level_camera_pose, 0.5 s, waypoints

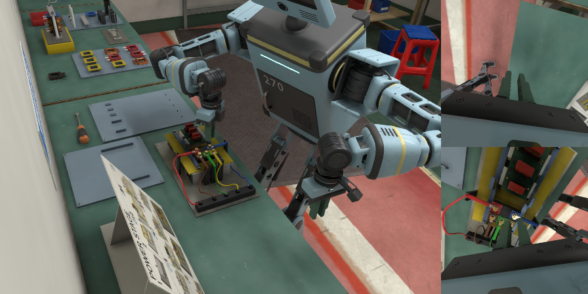R -9 783 1081, -1 100 -1, 44 1 90, 14. L 285 767 721, -1 100 0, -91 -1 -41, 15. Base. Camera 911, 2 61 79, 100 -3 0
R498696520499600499544501590014 L571692430499600500409499459015 B500500500

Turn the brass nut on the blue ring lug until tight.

R494688524499600499537501593060
